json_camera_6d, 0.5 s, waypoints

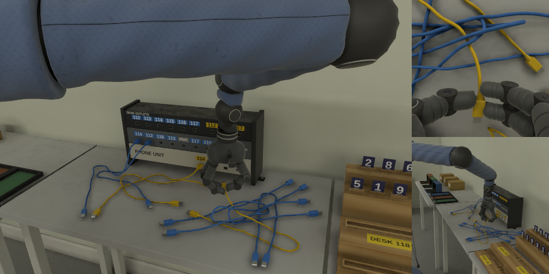R 56 164 1055, -3 89 45, -99 2 -10, 5, tips 0 -16 158, 15 8 160, -15 14 160. Base. Camera 624, -4 -92 -39
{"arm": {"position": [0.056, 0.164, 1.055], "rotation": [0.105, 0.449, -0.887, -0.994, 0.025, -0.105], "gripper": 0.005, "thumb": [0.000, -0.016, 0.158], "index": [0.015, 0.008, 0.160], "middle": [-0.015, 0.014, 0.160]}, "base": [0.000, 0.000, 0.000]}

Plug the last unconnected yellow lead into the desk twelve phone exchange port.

{"arm": {"position": [0.079, 0.140, 1.103], "rotation": [-0.353, 0.447, -0.822, -0.935, -0.162, 0.314], "gripper": 0.000, "thumb": [0.000, 0.004, 0.145], "index": [0.015, -0.010, 0.149], "middle": [-0.015, -0.005, 0.149]}, "base": [0.000, 0.000, 0.000]}
